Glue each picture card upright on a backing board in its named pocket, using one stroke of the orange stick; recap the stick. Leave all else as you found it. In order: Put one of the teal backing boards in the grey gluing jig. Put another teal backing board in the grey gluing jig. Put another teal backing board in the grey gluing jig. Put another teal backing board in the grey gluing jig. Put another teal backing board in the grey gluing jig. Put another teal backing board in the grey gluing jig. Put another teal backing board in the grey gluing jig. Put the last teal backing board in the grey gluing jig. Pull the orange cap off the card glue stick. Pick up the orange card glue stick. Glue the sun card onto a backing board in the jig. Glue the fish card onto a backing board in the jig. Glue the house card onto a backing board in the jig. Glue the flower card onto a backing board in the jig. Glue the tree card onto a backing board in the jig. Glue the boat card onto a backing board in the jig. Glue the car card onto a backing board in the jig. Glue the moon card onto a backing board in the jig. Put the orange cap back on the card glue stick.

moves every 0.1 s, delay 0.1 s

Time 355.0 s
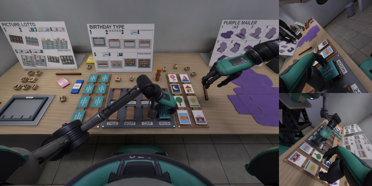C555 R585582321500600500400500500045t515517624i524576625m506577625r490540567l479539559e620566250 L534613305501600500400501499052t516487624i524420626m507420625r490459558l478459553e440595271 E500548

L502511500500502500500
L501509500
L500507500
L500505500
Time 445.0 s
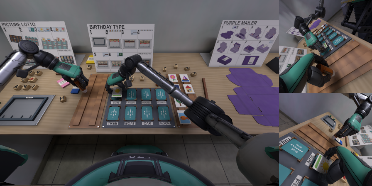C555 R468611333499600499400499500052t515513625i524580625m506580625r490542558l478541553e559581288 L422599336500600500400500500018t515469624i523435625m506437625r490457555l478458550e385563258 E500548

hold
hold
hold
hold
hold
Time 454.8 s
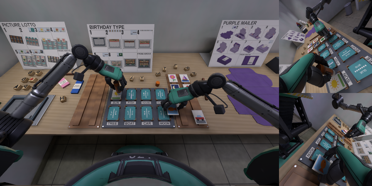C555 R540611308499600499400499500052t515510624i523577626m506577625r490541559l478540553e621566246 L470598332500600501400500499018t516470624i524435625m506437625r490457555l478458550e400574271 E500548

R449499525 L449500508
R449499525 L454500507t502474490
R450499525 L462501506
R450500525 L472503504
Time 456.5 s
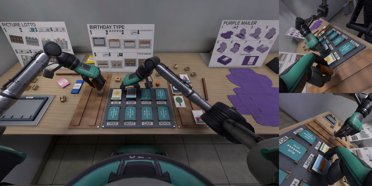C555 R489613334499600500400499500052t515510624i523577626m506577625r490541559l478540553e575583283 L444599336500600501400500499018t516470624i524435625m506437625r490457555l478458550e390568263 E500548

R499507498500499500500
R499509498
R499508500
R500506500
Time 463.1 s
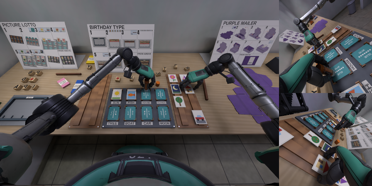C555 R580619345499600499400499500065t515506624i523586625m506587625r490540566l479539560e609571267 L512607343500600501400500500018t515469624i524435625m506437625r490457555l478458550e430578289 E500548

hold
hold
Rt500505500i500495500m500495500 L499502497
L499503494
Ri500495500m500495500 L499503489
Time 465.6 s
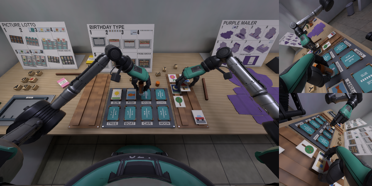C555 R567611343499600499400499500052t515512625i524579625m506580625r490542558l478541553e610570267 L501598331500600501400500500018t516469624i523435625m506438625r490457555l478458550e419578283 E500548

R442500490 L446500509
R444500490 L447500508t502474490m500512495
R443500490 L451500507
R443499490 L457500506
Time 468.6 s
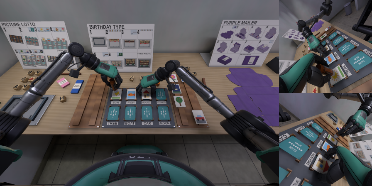C555 R512617334498600500400498499053t516512625i523579625m506579625r490542558l478541553e590582275 L467599336500600500400500500018t515469624i523435625m506437625r490457555l478458550e399573271 E500548

R500502500t500499500i500501500m500501500
R500500500t500498500i500502500m500502500
R500496500t500497500i500503500m500503500
R501491499t500497500i500503500m500503500
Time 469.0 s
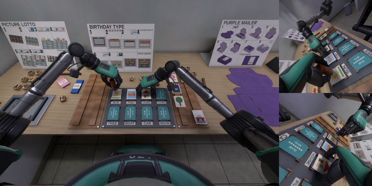C555 R512617334498600500400498499056t516510625i523581626m506581625r490542558l478541553e590582275 L467599336500600500400500500018t515469624i523435625m506437625r490457555l478458550e399573271 E500548

R506489499500500499500t500497500i500505500m500505500r500500502l500499502
R512491500500500497500r500500503l500499504
R517494500500500496500m500503500r500500504
R518498500500500496500r500500503l500500503
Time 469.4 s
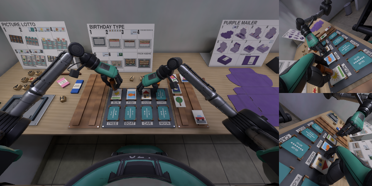C555 R515614334501600500400501499064t516507625i523586626m506586625r490542561l478540555e591581276 L467599336500600501400500500018t515469624i523435625m506437625r490457555l478458550e399573271 E500548

R515502500500500497500t499500500
R511504500r500500502l500500502
R506505500500500498500r500500502
R503504500
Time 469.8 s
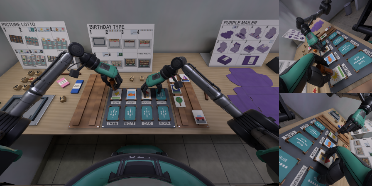C555 R520615334504600500400504499064t515507625i523586626m506586625r490542563l478540558e594580274 L467599336500600500400500500018t515469624i523435625m506437625r490457555l478458550e399573271 E500548

Rr500499501
Rr500499501l501499501 Lt501474490i498515495
hold
Ri501501500r500499501
hold
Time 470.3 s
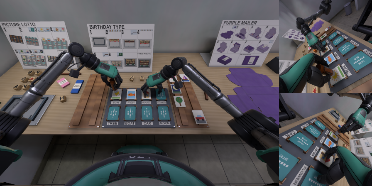C555 R521615334505600500400505499065t515507625i523586626m506587625r490541565l478539559e595580274 L467599336500600501400500500018t514469624i523435625m506437625r490457555l478458550e399573272 E500548

hold
R501495500
R504489502 L502499500
R513485509500500500500 L511499501
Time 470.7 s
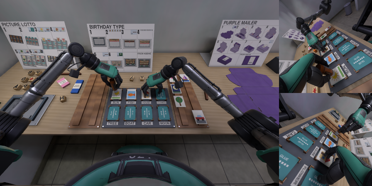C555 R521614334505600500400505499065t515507625i524587626m507587625r490540566l479539560e595580274 L467599336500600500400500500018t514469624i523435625m506437625r490457555l478458550e399573271 E500548

R525486516500500501500 L523500502
R538492524499500502500i499500500 L538500504
R546496530 L549500505
R549499533500501502500 L556500506
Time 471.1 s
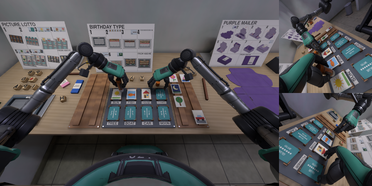C555 R532610341504600499400504499065t515507625i524587626m506587625r490540566l479539560e597576276 L477599337500600500400500500018t514469624i523435625m506437625r490457555l478458550e404574275 E500548

R550500533 L556500506
R550500533500500501500 L556499506
R549500533500500501500 L556499505
R548499533500500502500 L556500505
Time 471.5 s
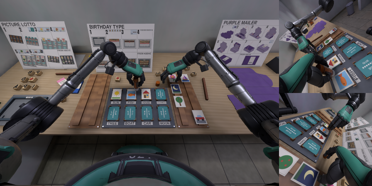C555 R552610354501600499400501499065t515507625i523587625m506587625r490540566l479539560e598572279 L500600340499600500400499500018t514469624i523435625m506437625r490457555l478458550e418576285 E500548

R548500532 L556500505
R540501527501500501500 L556500506
R530504520 L554501506
R517506511 L545503504
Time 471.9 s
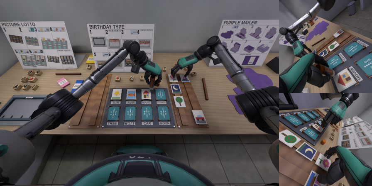C555 R569610366498600499400498500065t515507625i523587625m506587625r490540566l479539560e595564287 L522600342499600500400499500018t514469624i523435625m506437625r490457555l478458550e435575292 E500548

R508506505500500499500 L533506503
R502504501 L518508502
L507508501
L501505500
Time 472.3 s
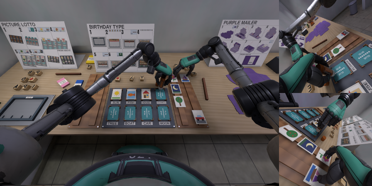C555 R572612368498600499400498500065t515507625i523587625m506587625r490540566l479539560e592561291 L534602343499600500400499500018t514469624i523435625m506437625r490457555l478458550e447573294 E500548

hold
hold
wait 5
L499499500
hold
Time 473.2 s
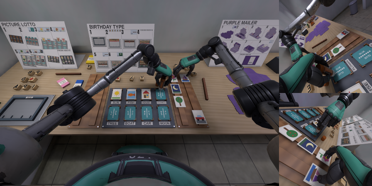C555 R573612368499600499400499500065t515507625i523587625m506587625r490540566l479539560e592562291 L534603343500600501400500500018t514469624i523435625m506437625r490457555l478458550e447573294 E500548

Lt503474490m500513494
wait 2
L500503500
L501507499
L501509499
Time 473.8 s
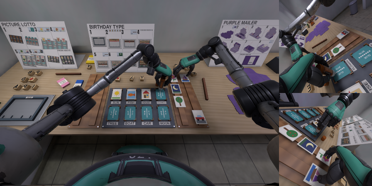C555 R573612368499600499400499500065t515507625i523587625m506587625r490540566l479539560e592562291 L534604343500600501400500500018t514469624i524435625m506437625r490457555l478458550e447573294 E500548

L500508499
L500506500
hold
L500502500
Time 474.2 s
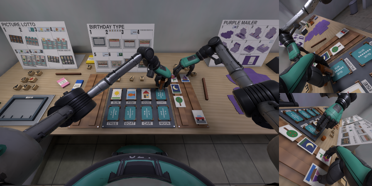C555 R573612368499600499400499500065t515507625i523587625m506587625r490540566l479539560e592562291 L534607343500600501400500500018t514469624i524435625m506437625r490457555l478458550e447574293 E500548

hold
hold
L499503497
L499503494
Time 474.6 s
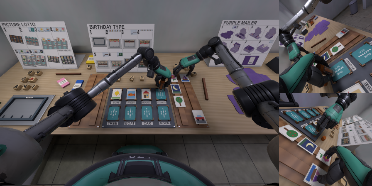C555 R573612368499600499400499500065t515507625i523587625m506587625r490540566l479539560e592562291 L534607343500600501400500500018t514469624i524435625m506437625r490457555l478458550e447574293 E500548

L499503489
L500503484
L500503482
L500503481499500500500
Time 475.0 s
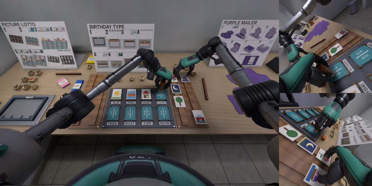C555 R573612368499600499400499500065t515507625i523587625m506587625r490540566l479539560e592562291 L534607340500600501400500500018t514469624i524435625m506437625r490457555l478458550e445576292 E500548

L499503482
L499503482t505474490
L500503483
L500503486
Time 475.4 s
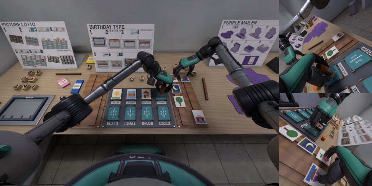C555 R573612368499600499400499500065t515507625i523587625m506587625r490540566l479539560e592562291 L534607333500600501400500500018t514469624i524435625m506437625r490457555l478458550e443579290 E500548

R500500500 L500503491
hold
hold
hold
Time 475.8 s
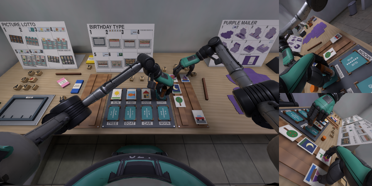C555 R573612368499600499400499500065t515507625i523587625m506587625r490540566l479539560e592562291 L534607330500600501400500499018t515469624i524435625m506437625r490457555l478458550e441580289 E500548

R490499500 L499497499
R479499500 L498489499
R472500500 L494479500
R472500499 L486474502
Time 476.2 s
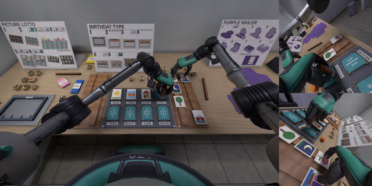C555 R567612368499600499400499500065t515507625i523587625m506587625r490540566l479539560e591563290 L533604329500600500400500500018t515469624i524435625m506437625r490457555l478458550e441580289 E500548

R478499499 L471480504
R486499499 L457490506
R495500500 L448498508
L447499509
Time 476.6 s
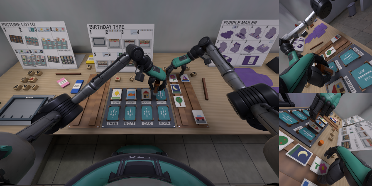C555 R560612368499600499400499500065t515507625i523587625m506587625r490540566l479539560e590565290 L521598331500600501400500499018t515469624i524435625m506437625r490457555l478458550e434578289 E500548

L447500508
L448500507
L453500506
L461501506
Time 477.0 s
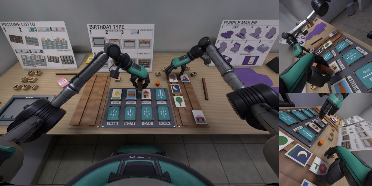C555 R560612368499600499400499500065t515507625i523587625m506587625r490540566l479539560e589565290 L500598334500600501400500499018t515469624i524435625m506437625r490457555l478458550e420578284 E500548

L472503504
R500500500 L481505503
L490504501e492497497
hold
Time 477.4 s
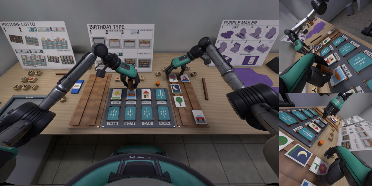C555 R560612368499600499400499500065t515507625i523587625m506587625r490540566l479539560e589565290 L489599336500600500400500500018t516469624i524435625m506437625r490457555l478458550e412577280 E500548

hold
hold
Lt502474490
R500501500
R499506500
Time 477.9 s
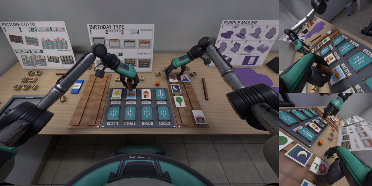C555 R560612368499600499400499500065t515507625i523587625m506587625r490540566l479539560e589565290 L489599336500600500400500500018t515469624i524435625m506437625r490457555l478458550e411576280 E500548

R499512500
R500514500
R500513500
R500509500
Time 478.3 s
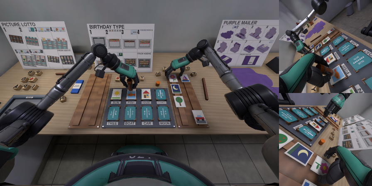C555 R560616368499600499400499500065t515507625i523587625m506587625r490540566l479539560e588566290 L489599336500600500400500500018t515469624i524435625m506437625r490457555l478458550e411576280 E500548

R500506499 L500499500
R500502500
hold
hold
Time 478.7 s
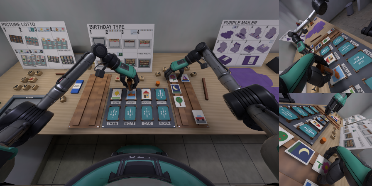C555 R560619368499600499400499500065t515507625i523587625m506587625r490540566l479539560e588566290 L489599336500600500400500500018t515469624i524435625m506437625r490457555l478458550e411576280 E500548

L500500500
hold
Rt500503500i500496500m500495500
hold
Ri500496500m500495500
Rt500503500i500495500m500495500
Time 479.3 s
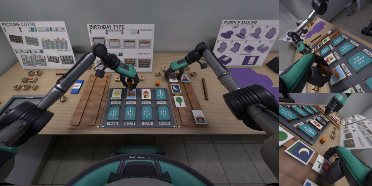C555 R560619368499600499400499500059t515509625i523584625m506583625r490540566l479539560e587566290 L489599336500600500400500500018t515469624i524435625m506437625r490457555l478458550e411576280 E500548

Rm500495500
Rt500503500i500495500m500495500
Rt500498500i500495500m500501500
Ri500495500m500501500
